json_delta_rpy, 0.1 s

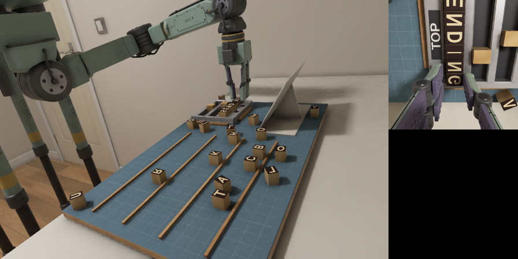R 704 242 67, 0 0 -100, -98 18 0, 25. Base. Camera 893 -506 295, -40 83 -39, 92 36 -16

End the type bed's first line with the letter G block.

{"arm": {"position": {"x": -0.3, "y": 0.4, "z": 3.1}, "grip": 0.30}}
